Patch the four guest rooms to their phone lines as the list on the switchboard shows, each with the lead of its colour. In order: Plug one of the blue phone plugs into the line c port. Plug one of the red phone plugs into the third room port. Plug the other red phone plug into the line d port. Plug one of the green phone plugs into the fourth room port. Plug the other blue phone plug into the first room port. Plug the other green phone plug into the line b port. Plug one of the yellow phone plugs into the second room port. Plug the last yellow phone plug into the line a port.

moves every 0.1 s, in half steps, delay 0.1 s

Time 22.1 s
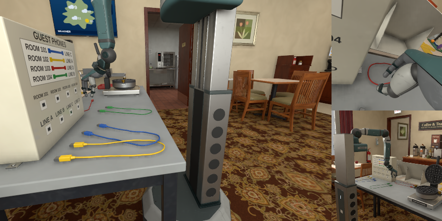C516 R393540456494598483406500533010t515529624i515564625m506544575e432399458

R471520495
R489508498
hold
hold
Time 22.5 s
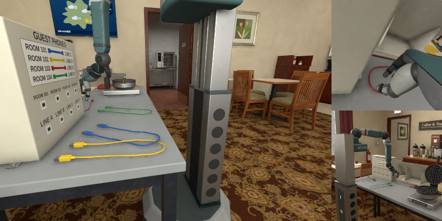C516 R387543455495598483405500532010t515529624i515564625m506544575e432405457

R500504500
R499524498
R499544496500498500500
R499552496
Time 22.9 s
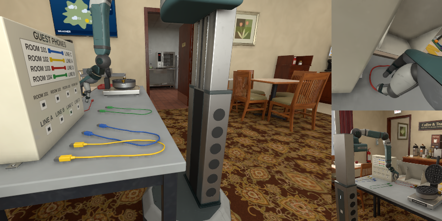C516 R387547455495598483405500532010t515529624i515564625m506544575e432407457

R501550497
R502542499
R502530499
R500516500
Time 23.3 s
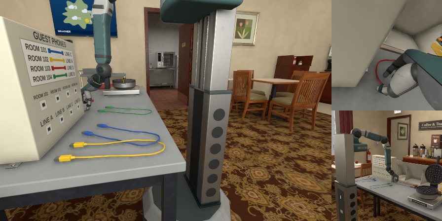C516 R387557454495598483405500531010t515529624i515564625m506544575e433418456

hold
hold
Rt500505500i500496500
R500504500
Ri500495500
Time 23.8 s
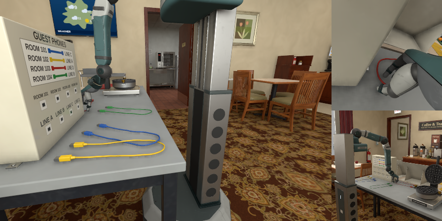C516 R387558454495598483405500531010t515528624i515564625m506544575e433420456

R498506501t500506500i500495500
Rt500506500i501495500
Rt500506500i501495500
Rt500508499i501495500
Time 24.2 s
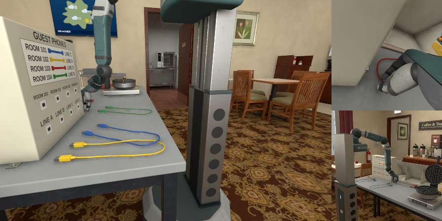C516 R388558454495598483405501531004t515531625i516558626m506544575e433420456

Rt500509499i501495500
Rt500509499i501495499
Rt499507499i500494499
Rt499508500i500495499
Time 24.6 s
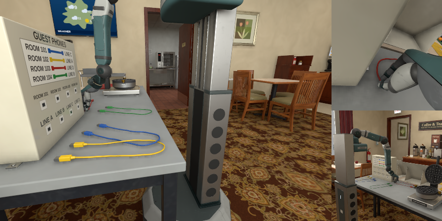C516 R387558454495598483405501531000t516537625i517552626m506544575e433420456

Rt499508499
Rt500509499
R498506501t500507498i500499500
R498504501t500504498i500503500
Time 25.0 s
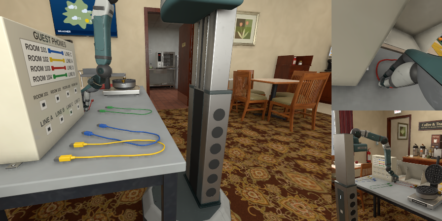C516 R388557454495598483405500531000t515539626i517549625m506544575e433419456

R500500500502498499500t500497499i499507501
R497496499504492492500t500492498i499510500
R497494499509484485500t500492499i499509500
R499496498511480481500
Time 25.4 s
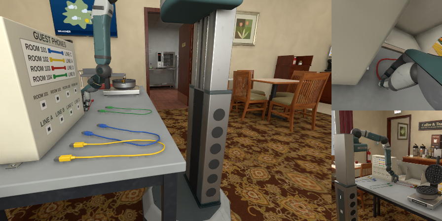C516 R387557454498599485404502529000t516538625i516556626m506544575e433418456

R499502498510482482500
R497506499505488490500
R499506498
R502506499
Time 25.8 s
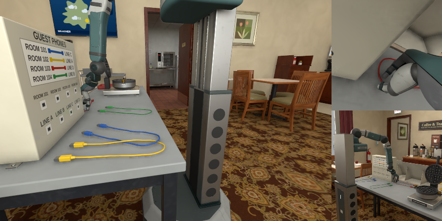C516 R387557454511599492402512517004t516532624i516560625m506544575e433417455

hold
hold
Rt500506500i500497501
hold
Ri500496500
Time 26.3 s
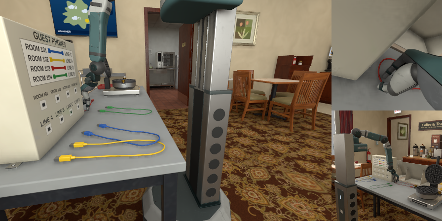C516 R387557454511599492402512517003t516533625i516559625m506544575e433417455

Rt500505500i501494500
Rt500505500i501494500
Ri501495500
Rt500505499i501494498m500500499
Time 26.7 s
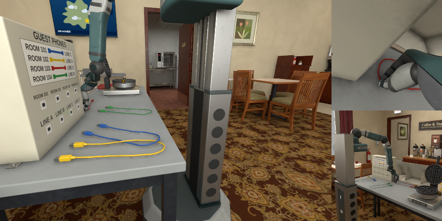C516 R387557454510599492402512517000t516540625i516554626m506544575e433417455

Rt500509497i501489497m500500497
Rt501514495i502486495
Ri502486495m500500497
Rm500500497
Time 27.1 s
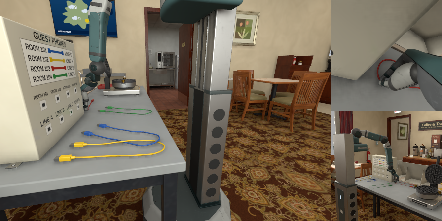C516 R387558454511599492402512517000t515542625i517551626m506544572e433417455

R503502501t501515495m500500497
R508486504500502500500i503486494m500500497
R510468508499504498500m500500497
R508460509499504498500m500500497
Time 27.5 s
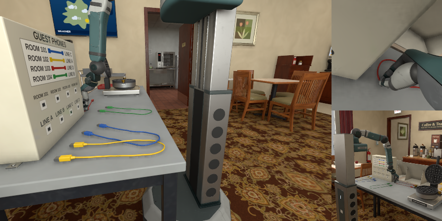C516 R388557454511599492402512517000t515541625i517550625m506544569e433416455

R507466510500504500500i499486494m500500497
R504480507m500500497
R501494502500502500500t501513495i498487495
Ri499487495m500501498
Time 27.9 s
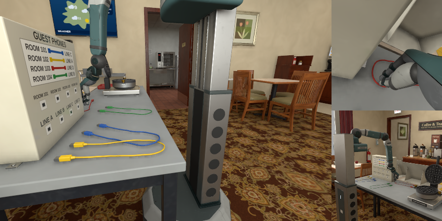C516 R389550456511599491403512520000t515543625i520551626m506544565e432408457

R500500500t501511496i499489496m500501499
Rt501504499i499497499m500501500
Rt502502499i501499500m500499504
Rm500499506
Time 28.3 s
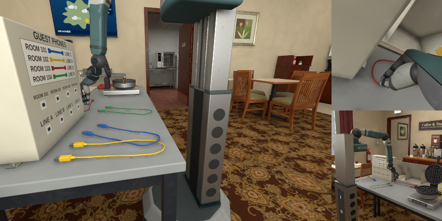C516 R389550456511599491403513520000t514541625i517551626m506545563e432408457

Rt501504498i501497499m500499506
hold
Rt501505498i501496498m500500501
R500502500m500500499
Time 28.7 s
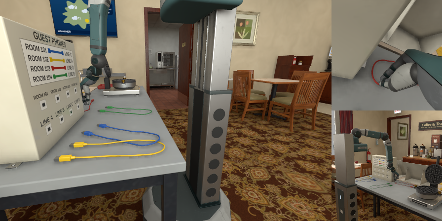C516 R389550456511599491403513520000t514541624i517552626m506543570e432408457

R499508498504494507500t501501499i500500499m500500501
R499514496508488512500t500493500i498507501m500500503
R498518494508488516500t500489500i498511500m500500505
R498520494508488516500
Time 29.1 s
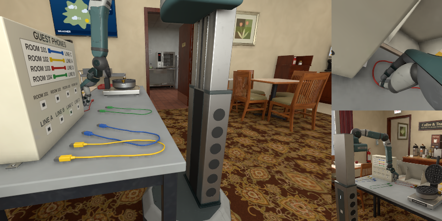C516 R389552456506600495401506515000t515538624i517556626m506543572e432410456

R499520496508490512500
R498522497505492508500i499502500
R499522498503496505500
R502518499
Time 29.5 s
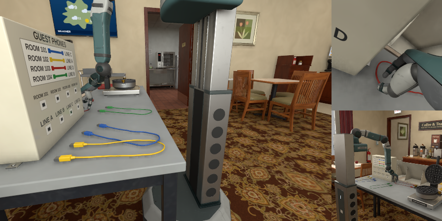C516 R388556455498600500400498508007t514531624i516563625m506543574e433417455

R500510500501500502500
R500504500t501501500
hold
R500504500500500500500t501501501
hold
R497506499499500496500t501502501
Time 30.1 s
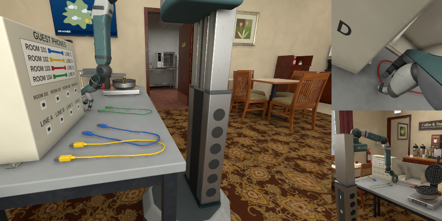C516 R388558455497600500400497508007t515531624i515563625m506543574e433419455

R497508499498500489500t501505500i500496500
R497508499499500491500t501506500
Rt501507499i501496500
Rt500505500i500496501
